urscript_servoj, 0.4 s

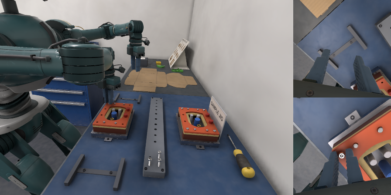R joints 91 3 -97 106 -91 83 -144, 312 73 872, -1 0 -100, 92 -40 -1, 14. L joints 102 64 -91 113 -81 97 -93, 407 284 976, 0 0 -100, 60 -80 0, 42. Torso joints 338. Base. Camera 519 -551 1202, -5 90 -43, 100 7 4
servoj([1.5900, 0.0446, -1.6920, 1.8419, -1.5804, 1.4439, -2.5096]) # right
rq_move(222) # right
servoj([1.7754, 1.1160, -1.5811, 1.9779, -1.4170, 1.6964, -1.6289]) # left
rq_move(158) # left
set_torso([0.338])
set_base([0.000, 0.000, 0.0000])

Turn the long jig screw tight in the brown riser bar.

servoj([1.5899, 0.0447, -1.6919, 1.8418, -1.5803, 1.4441, -2.5112]) # right
rq_move(252) # right
